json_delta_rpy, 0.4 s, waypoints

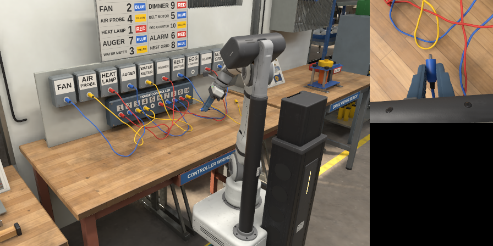R 395 -103 109, 32 38 -87, 77 -64 1, 14. Base. Camera -616 932 661, 68 -61 -40, -67 -75 1

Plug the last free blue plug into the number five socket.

{"arm": {"position": {"x": 42.6, "y": 67.8, "z": 33.8}, "rotation": {"roll": -4.8, "pitch": 3.9, "yaw": -26.0}, "grip": 0.00}}
